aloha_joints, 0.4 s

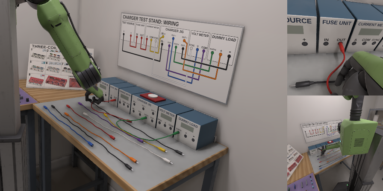R joints -15 32 101 -74 113, 376 -413 30, 34 15 -93, -5 -98 -18, 7, tips 18 31 106, 18 63 108, 6 43 73, -10 40 66. Torso joints 873. Base. Camera -970 -275 536, 91 -29 -31, -27 -96 11
[-0.267, 0.561, 1.761, -1.291, 1.972, 0.07, 0.018, 0.031, 0.106, 0.018, 0.063, 0.108, 0.006, 0.043, 0.073, -0.010, 0.040, 0.066, 0.873, 0.000, 0.000, 0.000]

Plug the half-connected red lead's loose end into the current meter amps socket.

[-0.342, 0.652, 1.825, -1.296, 1.959, 0.07, 0.018, 0.031, 0.106, 0.018, 0.063, 0.108, 0.006, 0.044, 0.074, -0.010, 0.040, 0.066, 0.873, 0.000, 0.000, 0.000]
